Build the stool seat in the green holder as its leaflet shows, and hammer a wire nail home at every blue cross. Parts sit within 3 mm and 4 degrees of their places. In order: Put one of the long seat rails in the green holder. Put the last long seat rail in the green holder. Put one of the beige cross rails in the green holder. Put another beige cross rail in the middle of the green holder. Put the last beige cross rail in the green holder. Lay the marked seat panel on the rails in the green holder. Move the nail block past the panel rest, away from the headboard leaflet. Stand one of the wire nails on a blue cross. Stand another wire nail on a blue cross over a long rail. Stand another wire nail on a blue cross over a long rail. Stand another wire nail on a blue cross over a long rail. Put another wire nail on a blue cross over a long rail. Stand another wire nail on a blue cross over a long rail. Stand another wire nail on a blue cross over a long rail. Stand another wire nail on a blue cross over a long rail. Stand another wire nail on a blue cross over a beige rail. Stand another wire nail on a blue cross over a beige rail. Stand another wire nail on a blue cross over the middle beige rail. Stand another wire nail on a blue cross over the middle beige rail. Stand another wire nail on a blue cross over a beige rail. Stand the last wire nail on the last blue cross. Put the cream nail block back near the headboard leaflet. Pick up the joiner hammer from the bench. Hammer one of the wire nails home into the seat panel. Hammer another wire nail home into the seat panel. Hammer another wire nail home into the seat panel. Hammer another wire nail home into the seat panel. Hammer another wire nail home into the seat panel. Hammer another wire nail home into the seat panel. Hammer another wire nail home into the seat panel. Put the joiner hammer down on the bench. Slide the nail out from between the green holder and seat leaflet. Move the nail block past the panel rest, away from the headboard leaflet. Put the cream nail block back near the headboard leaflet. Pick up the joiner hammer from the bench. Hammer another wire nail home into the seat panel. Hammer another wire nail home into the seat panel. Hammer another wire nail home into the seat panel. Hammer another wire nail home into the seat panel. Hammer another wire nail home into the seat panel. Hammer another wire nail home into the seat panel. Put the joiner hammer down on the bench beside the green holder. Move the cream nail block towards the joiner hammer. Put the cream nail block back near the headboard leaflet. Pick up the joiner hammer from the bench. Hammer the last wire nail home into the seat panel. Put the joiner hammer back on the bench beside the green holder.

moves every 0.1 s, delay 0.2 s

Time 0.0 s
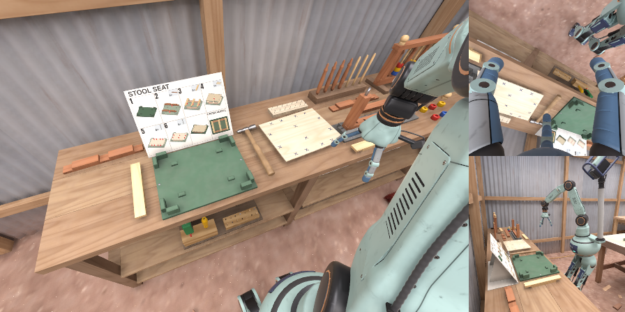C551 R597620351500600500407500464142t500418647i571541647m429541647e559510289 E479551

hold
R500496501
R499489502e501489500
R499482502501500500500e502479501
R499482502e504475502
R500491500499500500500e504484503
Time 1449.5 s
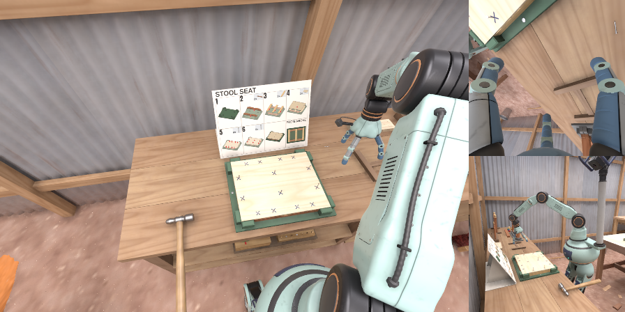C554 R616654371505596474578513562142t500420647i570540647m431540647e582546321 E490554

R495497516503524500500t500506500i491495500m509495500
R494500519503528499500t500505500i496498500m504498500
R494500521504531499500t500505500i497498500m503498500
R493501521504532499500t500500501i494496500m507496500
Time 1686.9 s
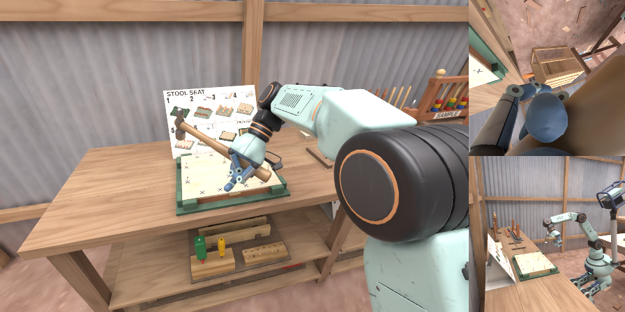C532 R493588345451574453479438425027t500500635i484490579m539477559e540529292 E486533

R506442499517497511500t500499501
R497561493486503489500
R493572500482504488500
R502459505512498509500
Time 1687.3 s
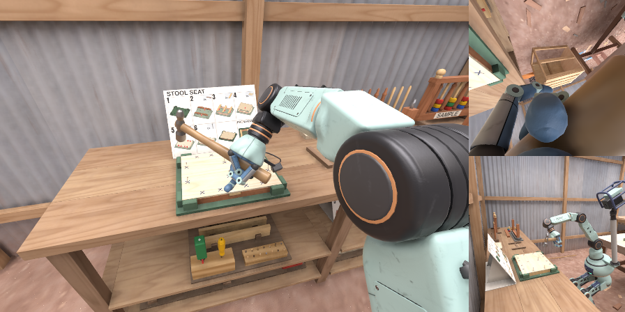C532 R493586346451574454480439423028t500501634i484490579m539477559e540529292 E486533

R507422501523496515500
R500522494497501496500
R493586498479504485500
R499499504501500502500
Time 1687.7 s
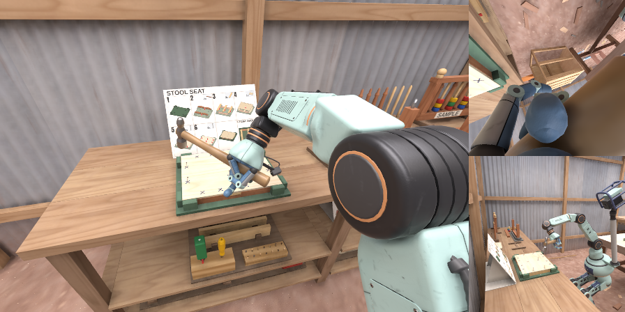C533 R493586345451574454480439424027t500500636i484489579m539477559e541528291 E486533

R507415504524496518500
R503484496507499504500
R494586495480504485500
R496534503492502495500
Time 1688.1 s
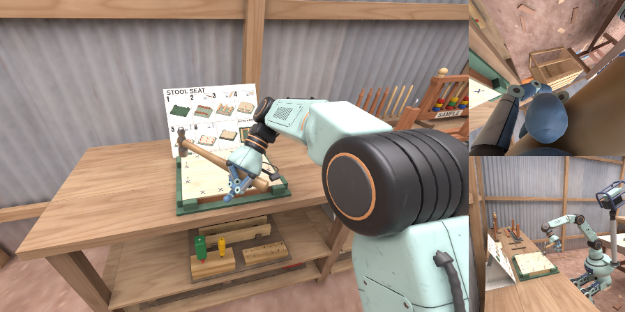C533 R493587345451573452479437425027t500500636i484489579m539477559e541529291 E486533

R505420506522496516500i529523441
R505452498514497508500m444529459
R496572493482503486500
R494564500483503489500
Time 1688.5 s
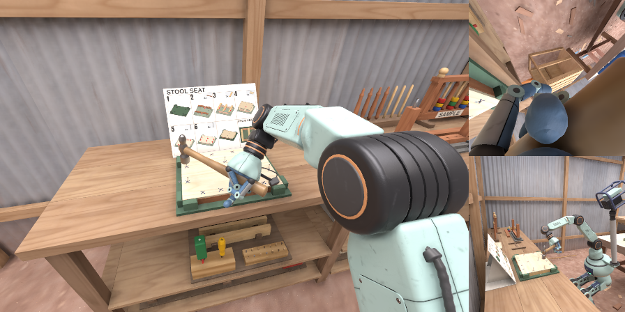C533 R493597344454571447474432431027t500500636i484489579m539477559e542529290 E486533

R503444506516497512500
R507429500520497513500
R499537494492502493500
R492595498476505483500
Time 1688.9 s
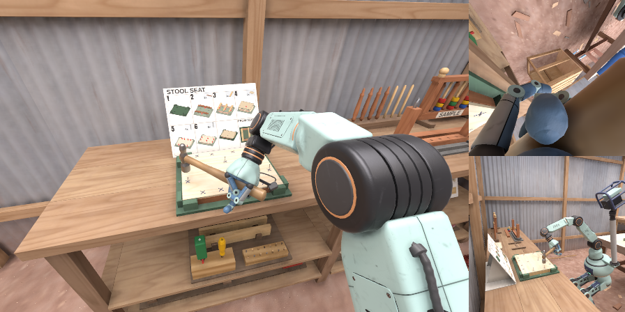C533 R493593344453572449476434429027t500500636i484489579m539477559e541531292 E486533

R497531503492502496500
R504468503509499507500
R501480501504499502500
R499505501499500498500
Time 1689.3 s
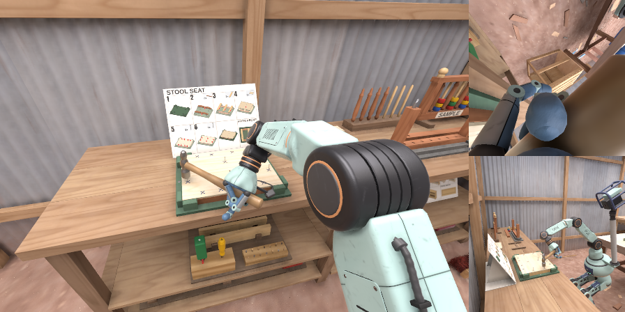C533 R493606343456570443470429436027t500500636i484489579m539477559e539536297 E486533

R499511500497500498500
R500505499
R500501500501500501500
hold
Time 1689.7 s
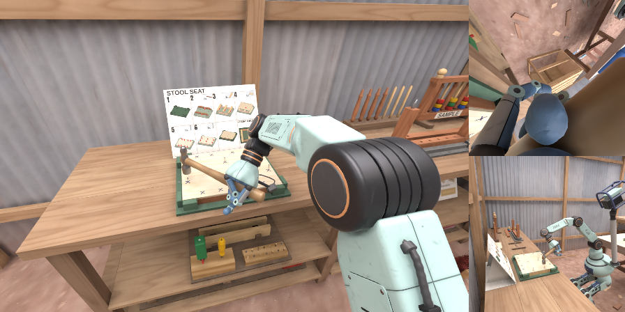C533 R493604344457570443470429436027t500500636i484489579m539477559e538537298 E486533

hold
R501499500
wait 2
R500498500
hold
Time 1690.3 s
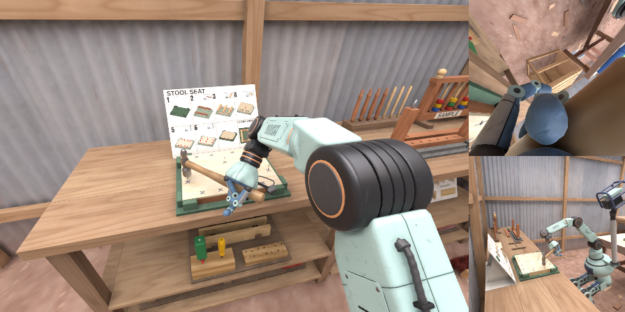C533 R493604344458570442469429437027t500500636i484489579m539477559e538537299 E486533

hold
R502450503516496514500
R502421504525494522500
R499495496505499505500
R494592493477505484500m443529459
R496545501489502493500
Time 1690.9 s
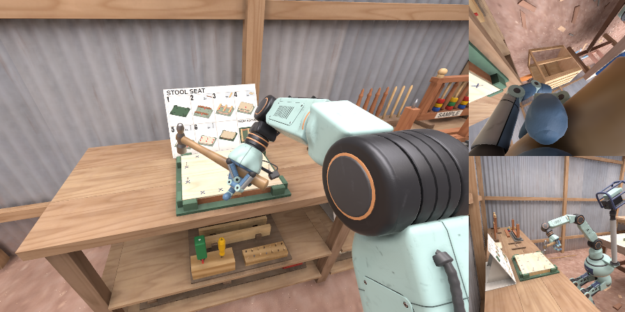C533 R493587345449572452483437424027t500500636i484489579m539477559e541529291 E486533

R505427506521496516500
R505443499515497510500
R497561493485503488500
R493572499482504487500
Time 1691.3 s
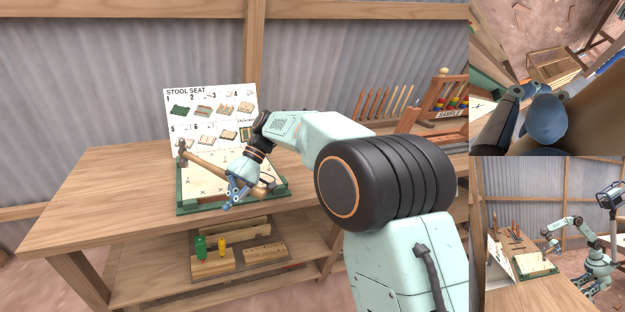C533 R492592345450570449481434427027t500500636i484489579m539477559e541531292 E486533

R502458505512497509500
R507423501521496514500
R500521495496502496500
R494585497479505485500
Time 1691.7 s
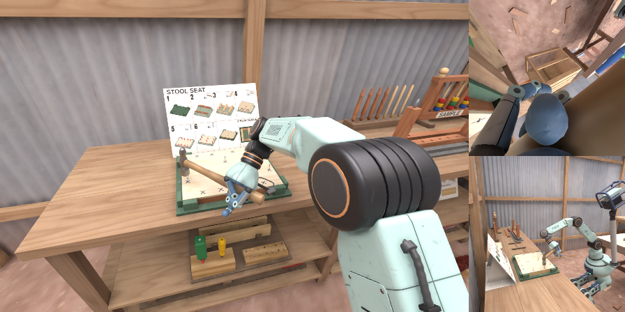C533 R492597344453569446478431431027t500500636i484489579m539477559e540533294 E486533

R499498504501499502500
R506415505524495517500
R502486497506499503500
R494586494479505485500
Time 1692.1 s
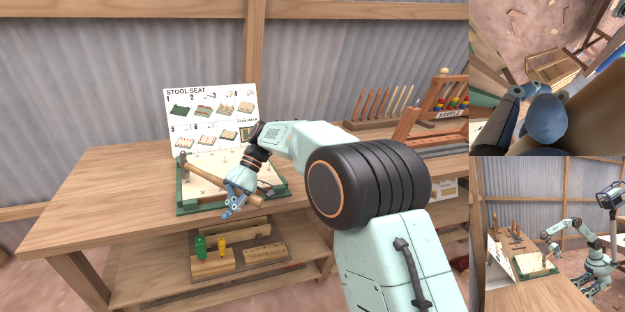C533 R492601343454568444475429434027t500500636i484489580m539477559e540535295 E486533

R496535501491502495500
R505420506522495516500
R504454499513497507500
R496571493483504486500
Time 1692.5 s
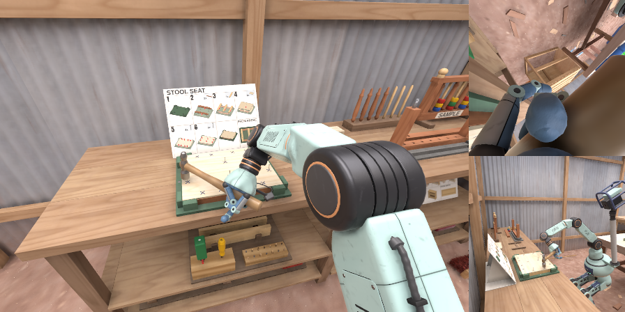C533 R492605342454568443474428436027t500500636i484489580m539477558e540536296 E486533

R494563499483503489500m444528459
R503446506515496512500
R507430501518496512500
R499534494492502492500
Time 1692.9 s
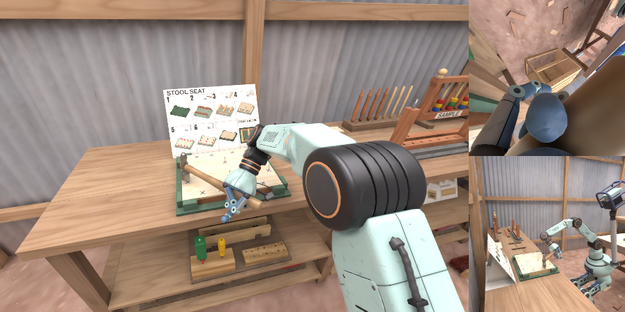C533 R492608342455567441472427438027t500500636i484489579m539477559e539537297 E486533

R494582497479504485500
R500486504504499504500
R507417504523496516500
R501496496502500500500
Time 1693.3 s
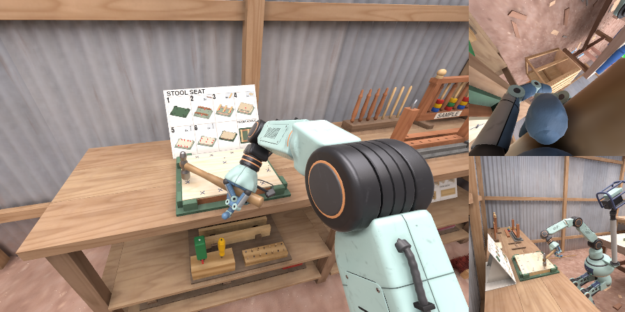C533 R492609342457567440471426439027t500500636i484489579m539477560e538538299 E486533

R494591494477505483500
R495556501485503491500
R502472506508499507500
R503469502i529524442
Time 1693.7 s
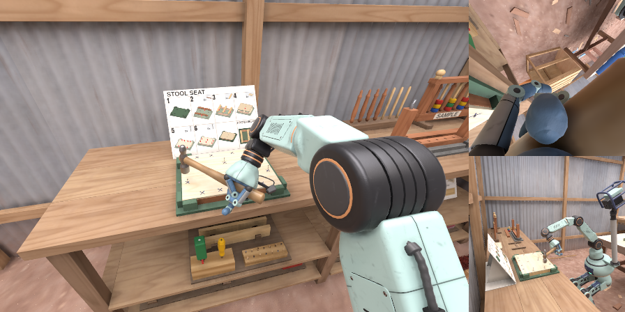C533 R491609343457567440470426439027t500500636i484489579m539477560e538539300 E486533

R500497502500499499500
R499511501497500497500
R499507499498500499500
hold
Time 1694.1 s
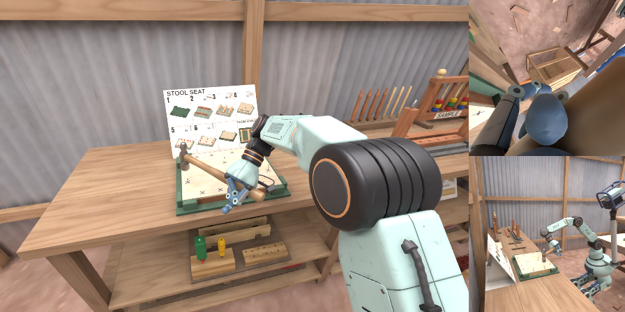C533 R492603344454568443474428435027t500500636i484489579m539477559e539537298 E486533

Rm443528459
R501499500503500502500
hold
hold
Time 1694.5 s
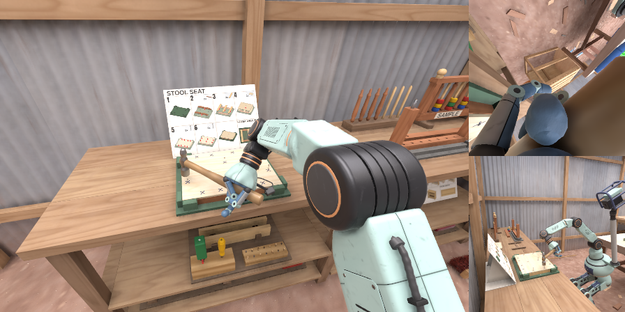C533 R491605344456567441472427438027t500500636i484489579m539477559e538539300 E486533

hold
hold
R502456503516498510500i529524442
R504431504523496514500m443527459
R502502495503500500500
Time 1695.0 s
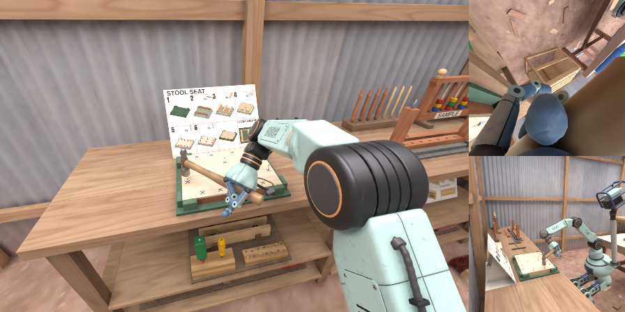C533 R492604344455568442474428436027t500500636i484489579m539477559e538538299 E486533

R497595490477505482500
R497544499489502493500i529523441
R503424508522496516500
R503448500512497507500
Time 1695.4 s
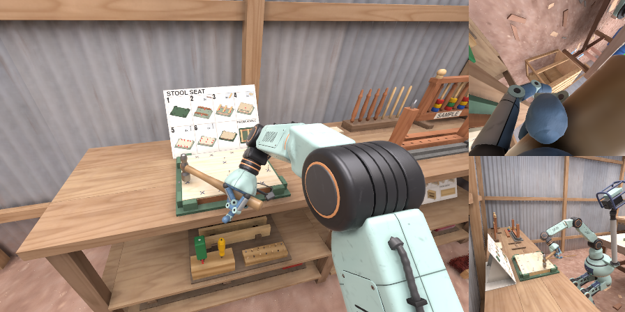C533 R491612342457567440470427439027t500500636i484489578m539477561e538538299 E486533

R498561492483503486500
R495570497481503486500
R501459506511497509500
R506428503518496512500
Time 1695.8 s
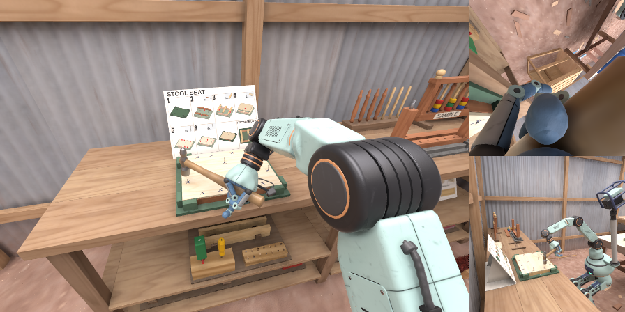C533 R492611342457568440470427439027t500500636i484490578m539477560e539536297 E486533

R500521495494501494500
R495583493478504484500m443528459
R499496503501499502500
R507417506522495516500
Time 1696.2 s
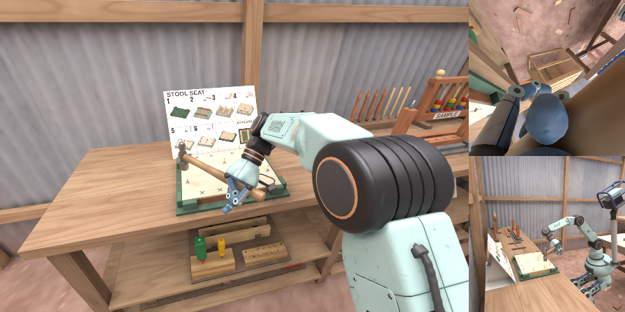C533 R492608343457569442471428437027t500500636i484489579m539477559e539534296 E486533

R501487498502499500500
R496586492477505482500
R497532501491501494500
R504419509522495516500
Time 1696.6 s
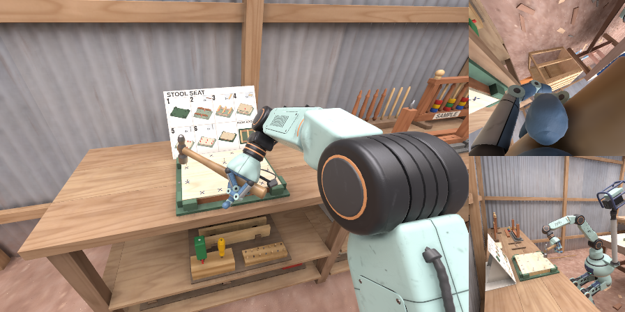C533 R492604344455570444473430434027t500500636i484489579m539477559e539533295 E486533

R502457500509497506500
R497568491481504485500
R496562497483503488500
R502443507515496512500
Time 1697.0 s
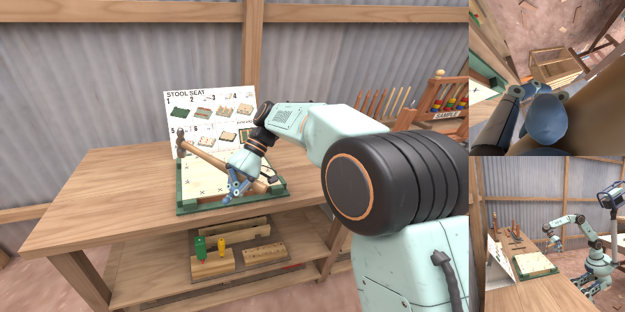C532 R492600345454571447476432431027t500500636i484489579m539477559e540531294 E486533

R505433502515496510500
R500535494490502491500
R496581494479504484500i529523441
R500485504504498504500
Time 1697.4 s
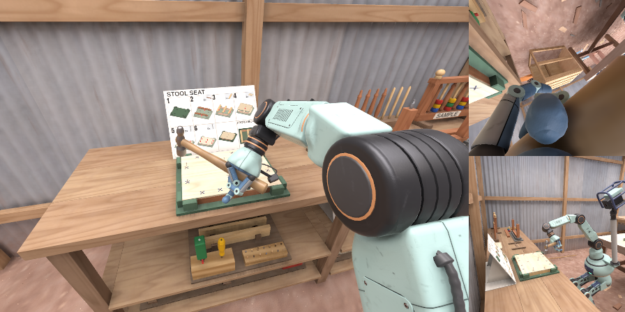C532 R492595345452572449478434428027t500500636i484489579m539477559e540531294 E486533

R506420505521496515500i529523442
R500498497499500498500
R496585492477504482500
R498521502494501497500
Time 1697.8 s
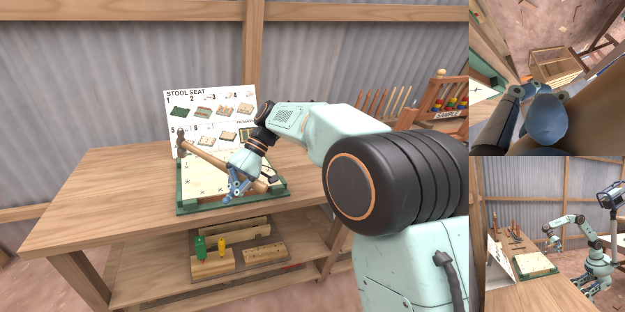C533 R492593345451571450480435427027t500500636i484489579m539477559e540531293 E486533

R505417508523496517500
R502466499507497503500
R497577491478504483500
R496553498485503490500
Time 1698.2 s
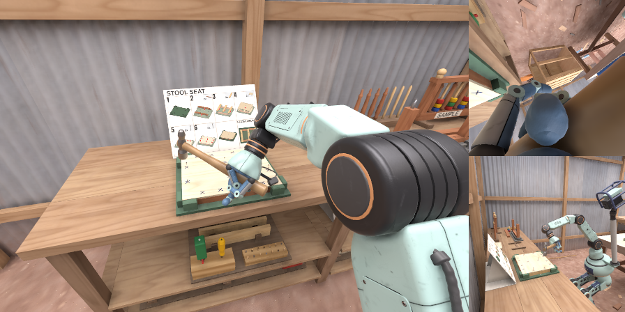C533 R492591345450572452481437425027t500500636i484489579m539477559e540532294 E486533

R503433508518496514500
R504441501513496508500
R498549493485502488500
R495576495479504485500
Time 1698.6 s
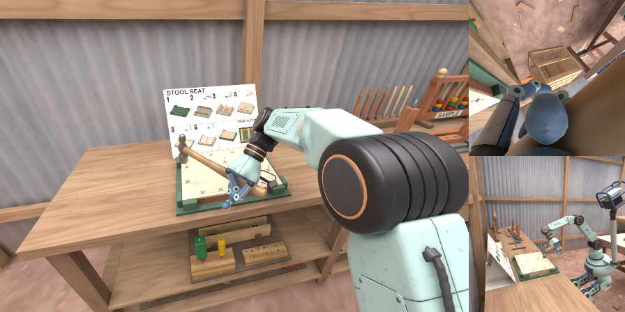C533 R492592345450572451480436426027t500500636i484489579m539477559e540533295 E486533

R500472505507498506500
R506424504519496512500
R500510496496500496500
R496585492477504483500
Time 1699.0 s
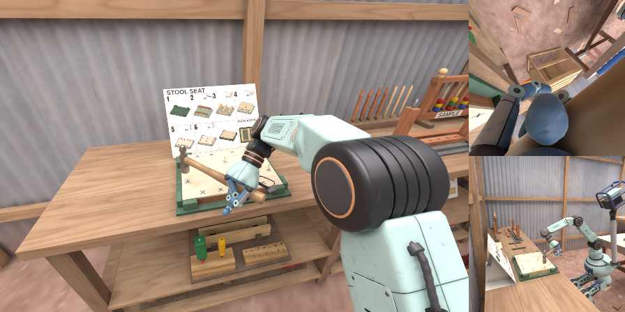C533 R492597344452571448478433429027t500500636i484489579m539477559e539535297 E486533

R499508503498500499500i529523441
R506417507522496515500
R501478498503498501500
R496581491477504482500
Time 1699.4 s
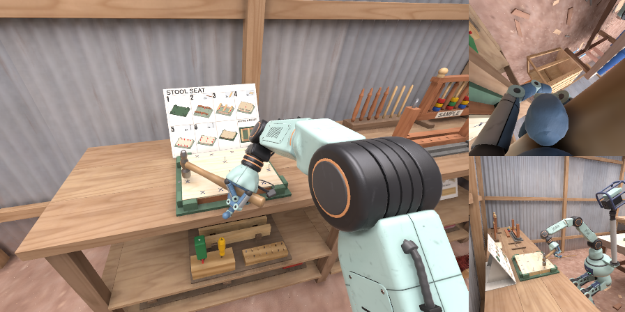C533 R492601344453570447476432431028t500500636i484489579m539477559e539536297 E486533

R497543499488502492500
R504425509520496515500
R503449501510497506500
R498561491482503486500
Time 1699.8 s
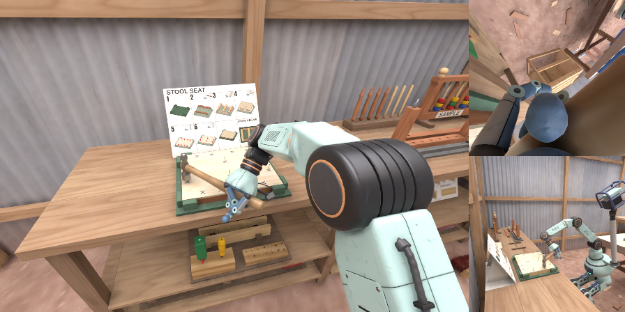C533 R492605343454570445474430434028t500500636i484489579m539477559e538537298 E486533

R496569496481503487500
R501456507512497509500
R505429503516496511500
R500524494492501493500
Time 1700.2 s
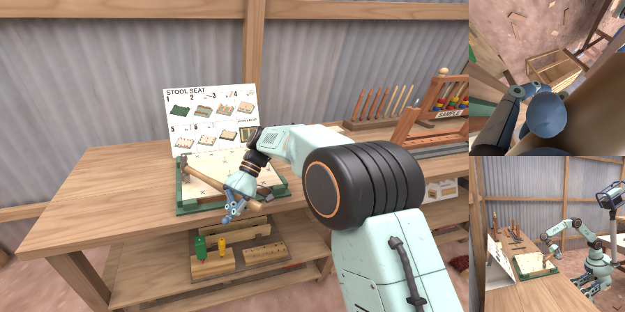C533 R492609343456569442472428436028t500500636i484489579m540477559e538539299 E486533

R495591493475505482500
R497531502491502495500
R504460506509498506500
R501470504
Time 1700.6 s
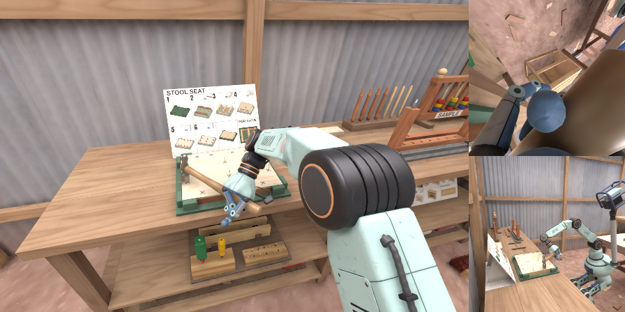C533 R491614342456567440470427439028t500500636i484490579m540477562e537540301 E486533

R499500501498500498500
R499510499496501497500
R500506499
hold
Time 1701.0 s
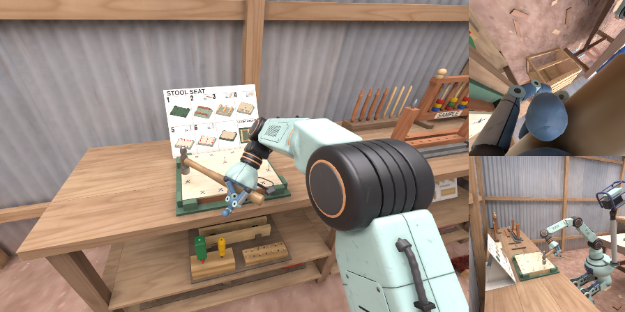C533 R492606344456569442472428436028t500500636i484489579m539477560e538537298 E486533

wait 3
R500499501503500502500i529523442
hold
hold
R499462503514498509500
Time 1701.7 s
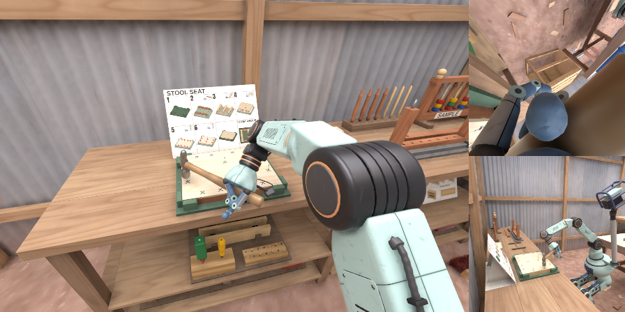C533 R492607344457568441471428437028t500500636i484489579m539477560e538539300 E486533

R499442504521496513500
R502514494501500498500
R503596487477505482500
R499536498492502495500
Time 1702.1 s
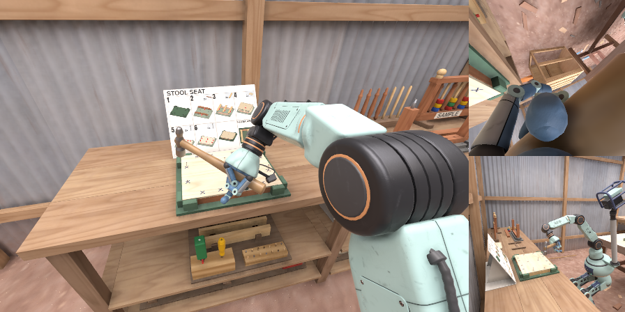C533 R491594346452573451479436426027t500500636i484489579m539477560e539532294 E486533

R499423509522496516500
R499462501506497504500
R503572490479504483500
R500555497484503489500
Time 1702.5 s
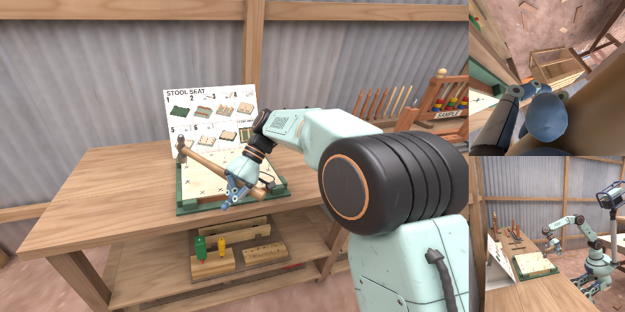C533 R491595345451573452480437425028t500500636i484489579m540477560e540532294 E486533

R497435509517496513500
R498445502511496507500t500500501
R502554491483502486500
R501569494479503485500
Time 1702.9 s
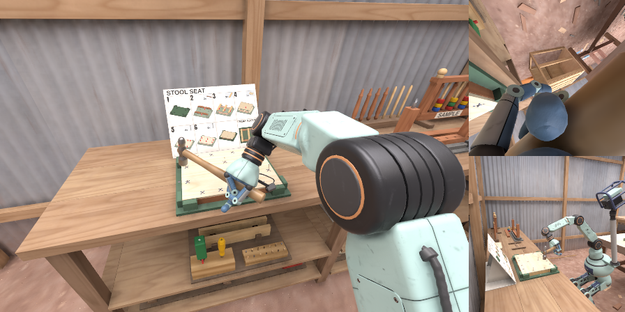C533 R491596345451572452479436426028t500500636i484489579m540477560e539533295 E486533

R498460507510498508500
R500433504515497510500
R502529494490501491500
R502578492478504484500t500500499
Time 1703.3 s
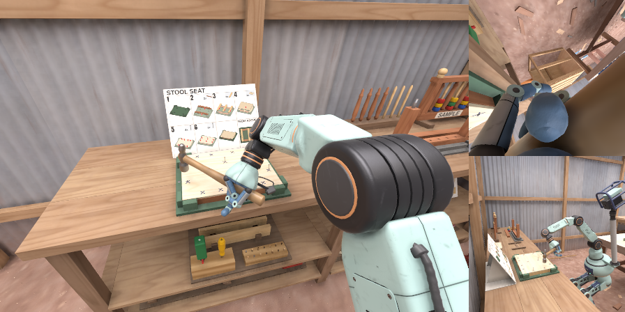C533 R491598345452572450478435428028t500500637i484489579m540477560e539534296 E486533

R499487504503499503500
R501425506518496512500i529523442
R500505497495500496500t500501499
R502583490477505483500t500501500
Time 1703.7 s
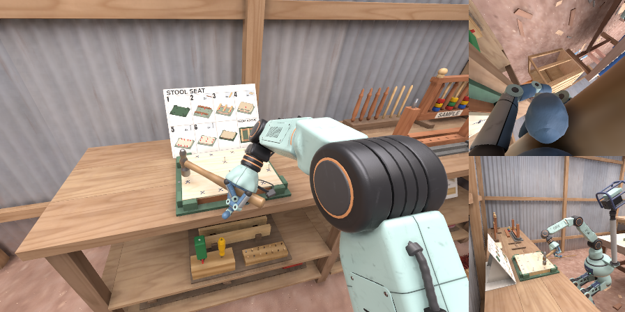C533 R491601344453572448477434429028t500500636i484489579m540477559e539535297 E486533

R499514501496501497500t500499501
R500420508520496514500
R499481499501498500500t500499500
R503581490476504482500
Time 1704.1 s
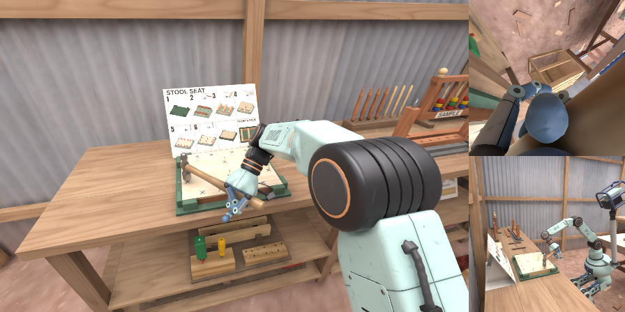C533 R491604344453571447475432431028t500500636i484489579m540477559e539536297 E486533

R499534500490502493500
R499423510521496514500
R499461500506497503500
R503572489478504483500
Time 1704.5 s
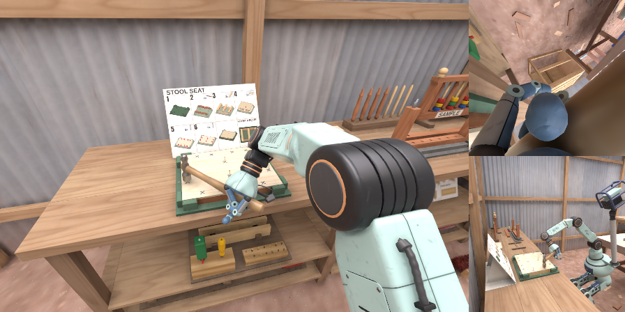C533 R492612342456570444471430435028t500499636i484489579m540477560e538537297 E486533

R500554497484503489500
R498435510517496513500i529523442
R499445502510496507500
R503552491484502487500t500501499
